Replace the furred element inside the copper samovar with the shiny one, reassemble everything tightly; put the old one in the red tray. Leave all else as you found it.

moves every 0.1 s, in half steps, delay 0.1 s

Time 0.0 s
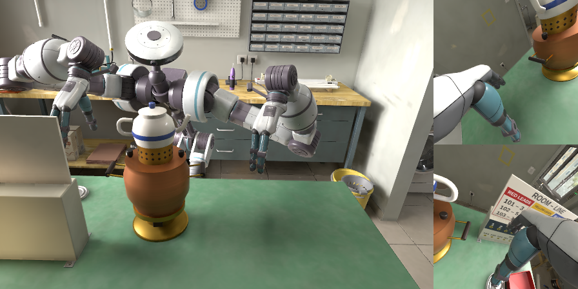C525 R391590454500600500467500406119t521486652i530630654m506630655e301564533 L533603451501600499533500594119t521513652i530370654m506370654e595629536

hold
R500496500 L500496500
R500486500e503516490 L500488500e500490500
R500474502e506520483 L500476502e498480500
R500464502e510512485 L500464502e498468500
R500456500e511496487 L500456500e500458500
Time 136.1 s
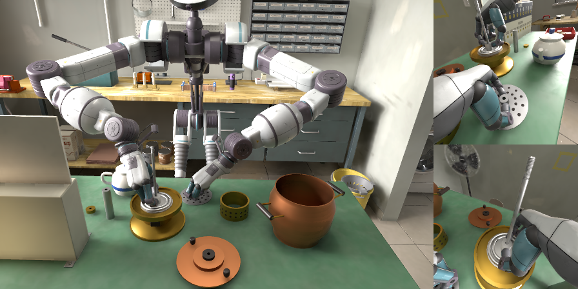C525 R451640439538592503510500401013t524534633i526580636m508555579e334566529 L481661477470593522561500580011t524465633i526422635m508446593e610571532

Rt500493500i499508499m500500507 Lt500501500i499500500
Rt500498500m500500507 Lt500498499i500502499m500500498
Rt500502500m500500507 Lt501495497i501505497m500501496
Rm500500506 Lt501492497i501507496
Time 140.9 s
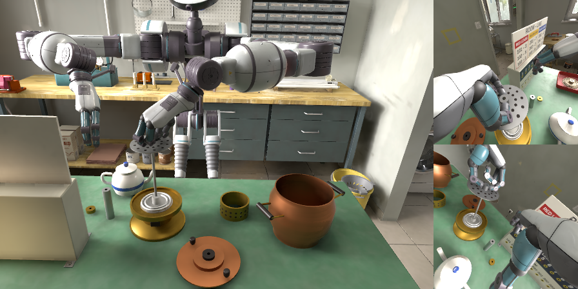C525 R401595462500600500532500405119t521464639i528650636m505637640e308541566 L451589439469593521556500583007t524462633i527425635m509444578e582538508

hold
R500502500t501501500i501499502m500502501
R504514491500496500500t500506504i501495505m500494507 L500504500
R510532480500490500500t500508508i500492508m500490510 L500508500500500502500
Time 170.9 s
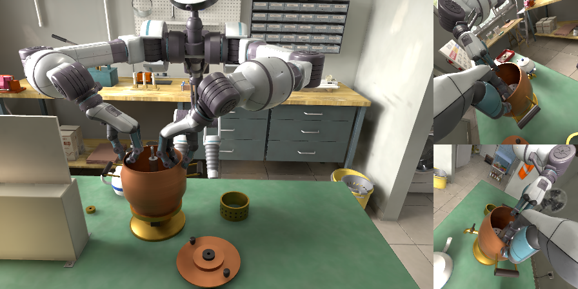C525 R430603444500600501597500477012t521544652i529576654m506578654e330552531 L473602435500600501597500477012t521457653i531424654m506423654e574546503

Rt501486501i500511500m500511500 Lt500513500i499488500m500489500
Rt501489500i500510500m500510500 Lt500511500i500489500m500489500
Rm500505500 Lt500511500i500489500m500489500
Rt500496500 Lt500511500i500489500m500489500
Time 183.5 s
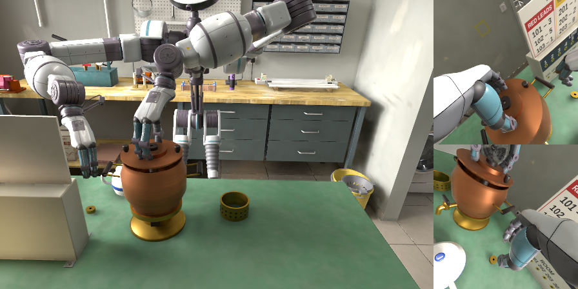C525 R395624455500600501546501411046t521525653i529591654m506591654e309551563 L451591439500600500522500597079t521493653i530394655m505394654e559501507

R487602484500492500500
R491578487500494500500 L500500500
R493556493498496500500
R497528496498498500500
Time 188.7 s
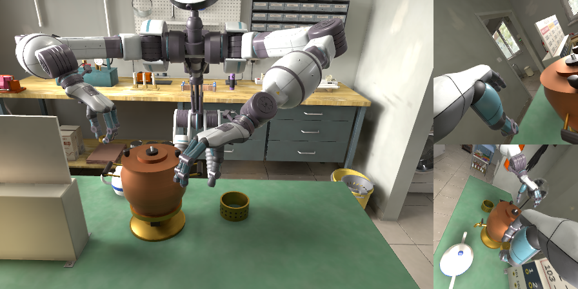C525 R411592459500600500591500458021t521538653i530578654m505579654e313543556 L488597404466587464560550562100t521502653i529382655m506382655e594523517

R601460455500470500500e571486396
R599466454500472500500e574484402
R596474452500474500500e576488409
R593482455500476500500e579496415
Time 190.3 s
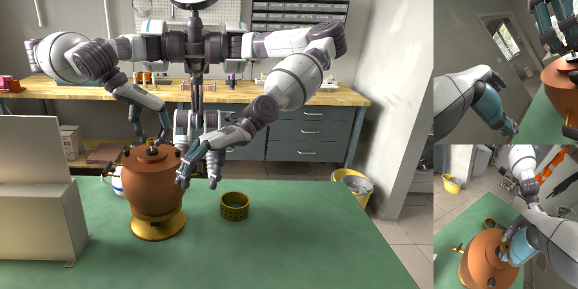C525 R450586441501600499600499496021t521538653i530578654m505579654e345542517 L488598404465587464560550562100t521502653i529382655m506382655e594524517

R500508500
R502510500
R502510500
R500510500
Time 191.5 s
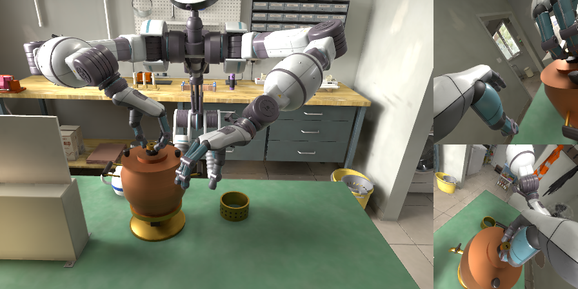C525 R450590440502600499599498488020t521538653i530578654m505579654e344544518 L488598404465587464560550562100t521502653i529382655m506382655e594524517

R500502500498568500500
R500502498498572500500
R500504498500572498500e485460517
R500504498500572498500e492474510
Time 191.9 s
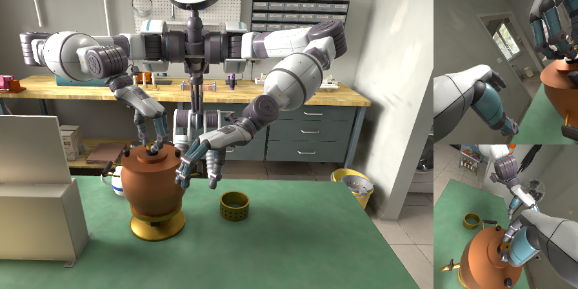C525 R451590440501600498583498444020t522538653i530578654m505579654e338538523 L488597404465587464560550562100t521502653i529382655m506382655e594524517

R500502498500572500500
R499504496498574500500
R499504496498578502500
R499504496500584502500
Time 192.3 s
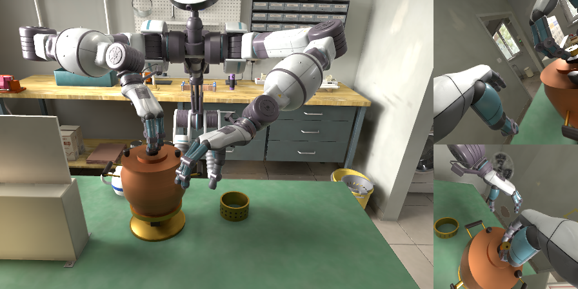C525 R451590440501600498545497411020t522538653i530578654m505579654e338533523 L488597404465587464560550562100t521502653i529382655m506382655e594524517

R499504494500592502500
R499504494500598502500e567482450
R497504495500602502500
R496504493500602502500e596486440
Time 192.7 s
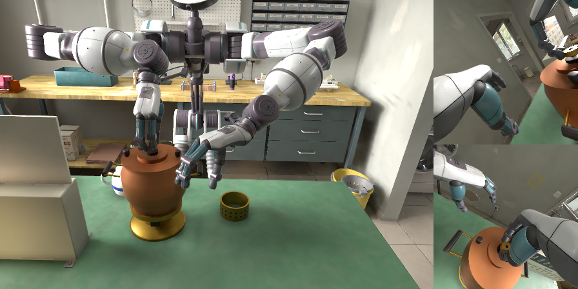C525 R451590440500600498482498402020t523538653i530578654m505579654e348531515 L488597404465587464560550562100t521502653i529382655m506382655e594524517

R495504495501602504500t499521493i499486495m501493497e599486444
R495504495501578504500e580478460
R495502497501540504500
hold
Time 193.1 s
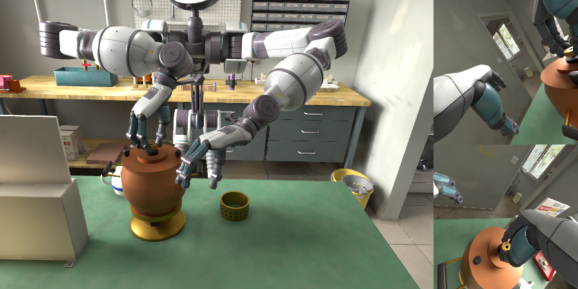C525 R451590439499600499429498430021t521536653i529576654m506578653e365528505 L488597404465587464560550562100t521502653i529382655m506382655e594524517

Ri500489497
hold
hold
hold
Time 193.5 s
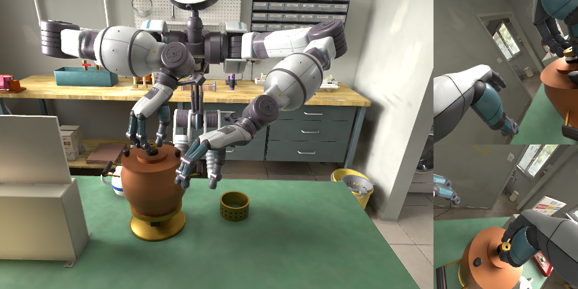C525 R451590439498600499428498431021t521536653i530576654m506578653e367527505 L488597404465587464560550562100t521502653i529382655m506382655e594524517

L497502496
hold
hold
L498500500
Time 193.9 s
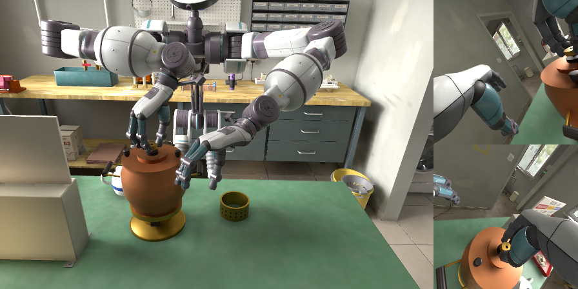C525 R451590439498600499428498431021t521536653i530576654m506578653e367527505 L488598404465587464560550562100t521502653i529382655m506382655e593524517

hold
R496504499t501516496i499492497m500496498
Rt500505499i500498499m500499499
Rt500499500i500501500m500501500
hold
Ri500501500m500501500
Rt500501500i500501500m500502500
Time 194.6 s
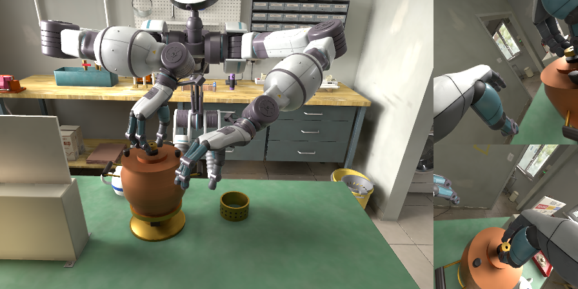C525 R451590439498600499427497431025t521533653i530577654m506579653e367527505 L488598404465587464560550562100t521502653i529382655m506382655e594524517

R498502500t499498499i500504500m500504500
Rt499494499i500509500m500507500
Rt500491500i500511501m500510501
Rm500507501
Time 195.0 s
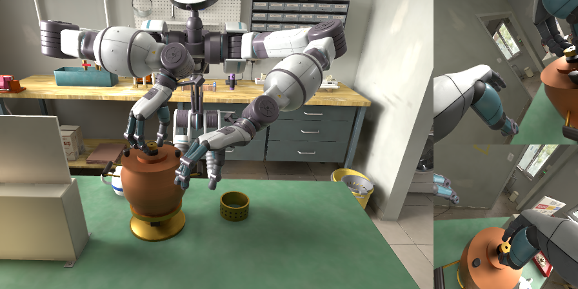C525 R450590439498600499428498431035t521529653i530584654m506585653e367527505 L488598404465587464560550562100t521502653i529382655m506382655e594524517

Rt500497500i500505500m500504501
hold
Rt500501500
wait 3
R498498500498500502500
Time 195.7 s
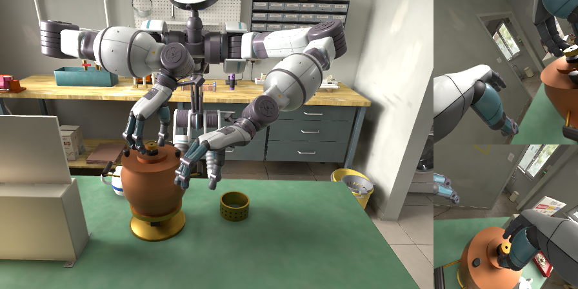C525 R451590439498600499428498431045t521525653i530591654m506590655e367527505 L488598404465587464560550562100t521502653i529382655m506382655e594524517

R494494499493500505500
R492490491488496511500e505470503
R502492469489484508500e507470503
R510496449495472503500e499480504
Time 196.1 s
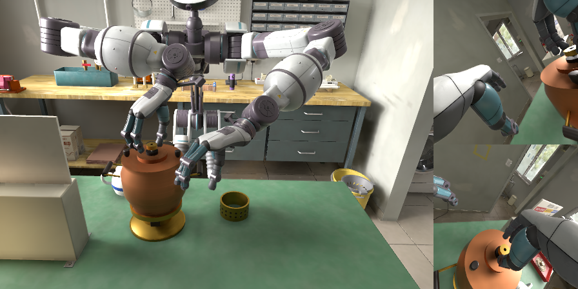C525 R449589437493600493430490430047t521523653i530591654m506590655e367525505 L488598404465587464560550562100t521502653i529382655m506382655e594524517

R497502444500464500500t501503500
R476502450500462500500t500505500
R458500472500462498500t499505500
R451500498500462498500
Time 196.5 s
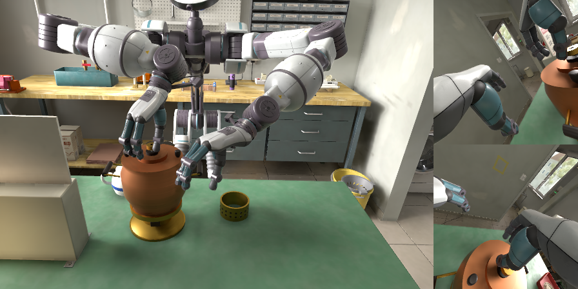C525 R449589427494599491449489415046t524525654i530591654m506590655e365523507 L488598403465587464560550562100t521502653i529382655m506382655e594524517

R461500528500462498500t496501499
R481500547498462498500t496498500e428506547
R512500551498462498500t497497500e452502534
R537500542500462498500t499496500e475498519
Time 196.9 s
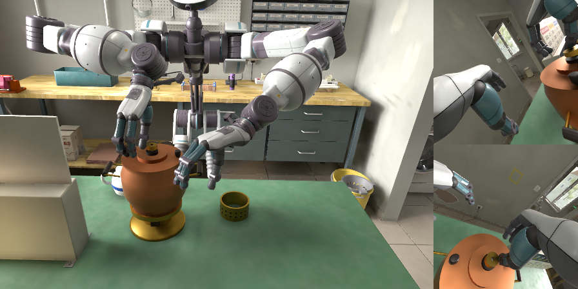C525 R442589432497599490472489404042t520528653i530591654m506590655e350525515 L487597404465587464560550562100t521502653i529382655m506382655e593524517

R555502522502462500500t501498500
R561502500502462500500t502498500
R556502474500464500500t503500500
R540500455500466498500t503503500
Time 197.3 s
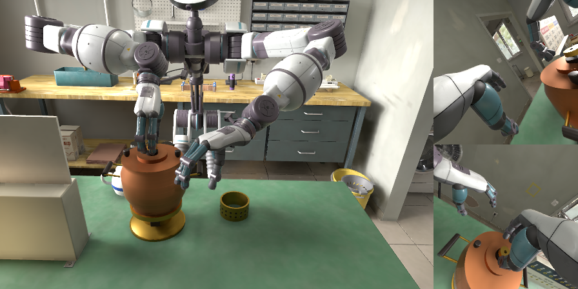C525 R453589436499599490499490401048t520522653i530591654m506590655e348525516 L488598404465587464560550562100t521502653i529382655m506382655e594524517

R511500445500474498500t502504500e507504495
R482500449500484498500t500505500
R456502466
R443502491500498498500
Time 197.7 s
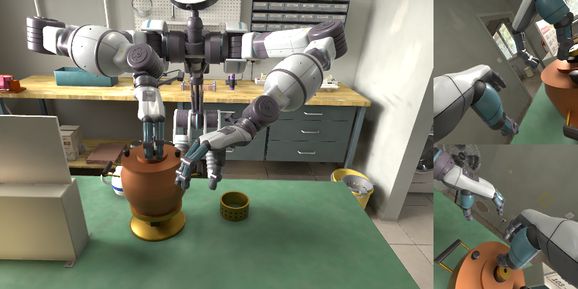C525 R455589426501599490515490402044t525527653i530591654m506590655e350526515 L488598403465587464560550562100t521502653i529382655m506382655e594524517

R444502517t496499500
R461502538t496496500e460500533
R488502551t498495500e472496524
R514500550t499495500e490492510
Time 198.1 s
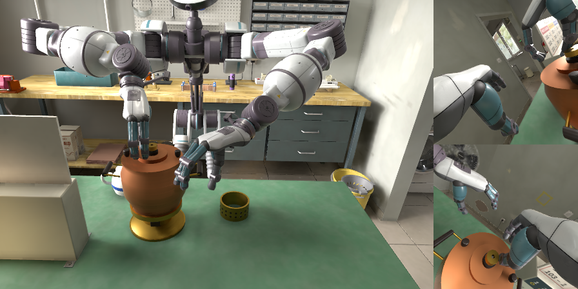C525 R446589431502599489515489402042t520528653i530591654m506590655e342527521 L487598404465587464560550562100t521502653i529382655m506382655e593524517

R540498535
R552502514t501498501
R552502485t502499501
R539502462t503501500
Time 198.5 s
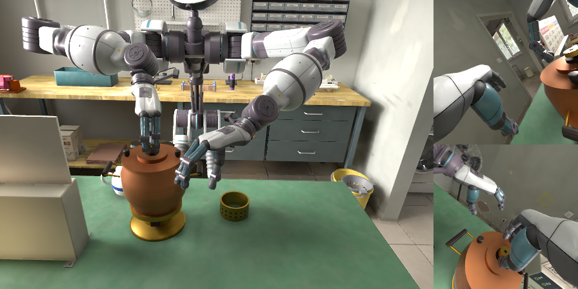C525 R454589437502599489515489402048t519522653i530591654m506590655e343526520 L488598404465587464560550562100t521502653i529382655m506382655e594524517

R516500448t502503500
R489502447t500505499e516500489
R464500460t499504500e493500505
R445500478t497503500e473502520
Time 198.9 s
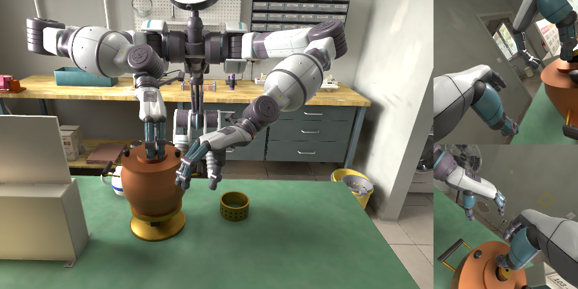C525 R456589427501599490515490402045t525525653i530591654m506590655e350526515 L488598403465587464560550562100t521502653i529382655m506382655e594524517

R433502501t496501500e454508534
R435502521t496498500e447506541
R460500547t497497500e455502538
R494500562502500500500t500498500e474498524
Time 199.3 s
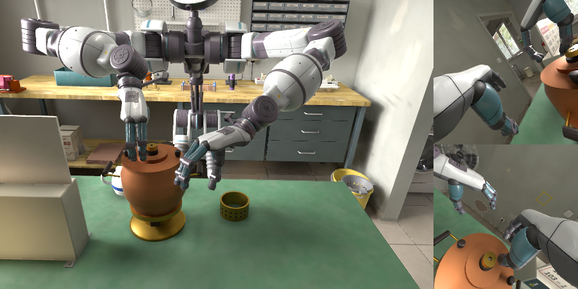C525 R444589428502599490515489402043t521527653i530591654m506590655e343527520 L487598404465587464560550562100t521502653i529382655m506382655e594524517

R534506558513500504500e509488494
R555506542521500504500t501499500
R547504521517500505500
R520504506509500502500
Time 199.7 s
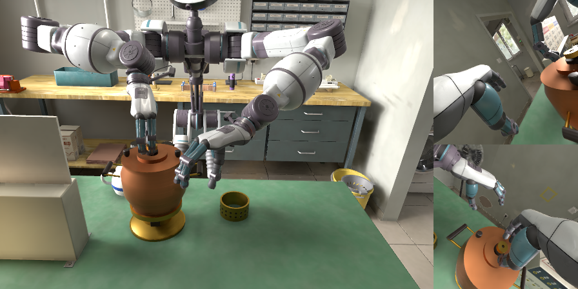C525 R451590439501600498515498401045t521525653i530591654m506590655e342525521 L488597404465587464560550562100t521502653i529382655m506382655e593524517

hold
hold
hold
hold
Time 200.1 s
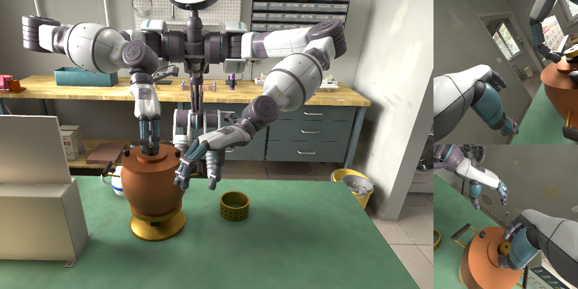C525 R451590440500600500515500401045t521525653i530591654m506590655e345525519 L487597404465587464560550562100t521502653i529382655m506382655e594524517

L504502499
hold
L500500502
hold
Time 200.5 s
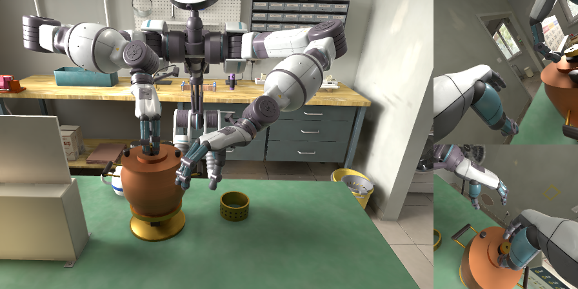C525 R452591440500600500515500401045t521525653i530591654m506590655e345525519 L488598404465587464560550562100t521502653i529382655m506382655e594524517

hold
R500500498498500498500
R496496491489500498500
R499494486481498498500
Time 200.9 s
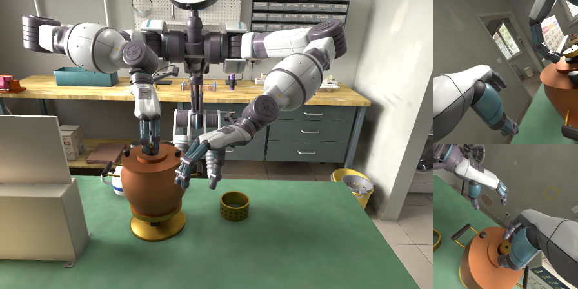C525 R452590439501600499515499401045t521525653i530591654m506590655e344525519 L488598404465587464560550562100t521502653i529382655m506382655e594524517

R519494484483486497500
R543498481491472498500e512502489 L500498500
R547500468498464498500
R534502454500462500500t500504500
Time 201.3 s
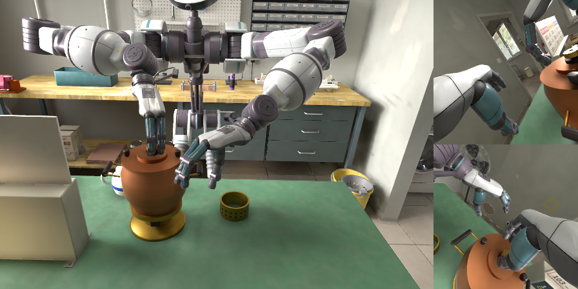C525 R457589436503599490527490404049t522522654i530591654m506590655e344526519 L487597404465587464560550562100t521502653i529382655m506382655e594524517

R504502450500462500500t499505499
R479502457500462498500t498504499
R457502480500462498500
R452500504500462498500t497500500e461510530
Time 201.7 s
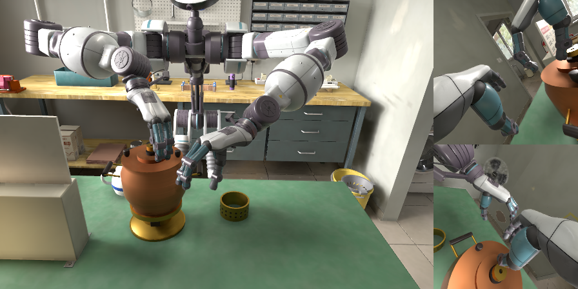C525 R458590427505600491552490415042t523528653i530591654m506590655e346528518 L488598404465587464560550562100t521502653i529382655m506382655e594524517

R461500530500462498500t498497501e456510535
R477500547500464498500t499496501e458512535
R502502559500464500500t500497500e474516522
R525498554500464500500t502498500e493510505
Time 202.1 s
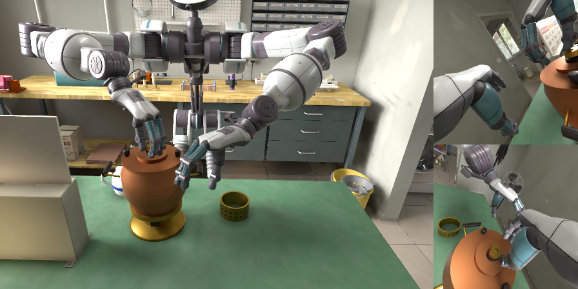C525 R451590434508599492572489431044t519526653i530591654m506590655e338530524 L488598404465587464560550562100t521502653i529382655m506382655e594524517

R547502540502462500500t503499500
R552502524502462500500
R522500520502462500500
R482502522502466502500t501503500
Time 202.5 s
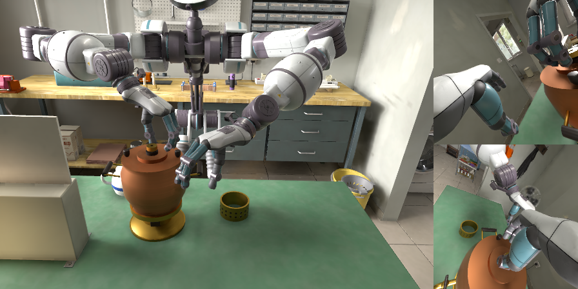C525 R459589442509599494587489452047t522523653i530591654m506590655e339533523 L488597404465587464560550562100t521502653i529382655m506382655e594524517

R456504503506478511500t500502500
R455506478510488518500t499501500
R474504475507482515500e531490473
R493504487504464507500
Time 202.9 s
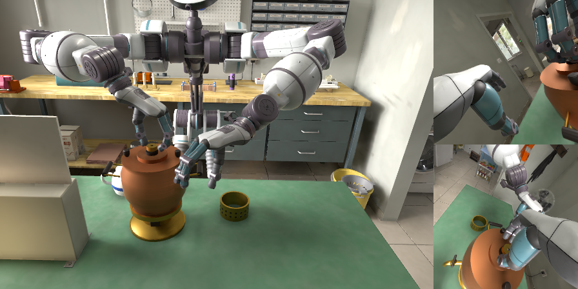C525 R451590441502600499594498466045t522525653i530591654m506590655e339536522 L487597404465587464560550562100t521502653i529382655m506382655e594524517

R499502496501440504500
R498500498500422502500e553530457
R496500499500414502500
R498500498500412502500e573516449
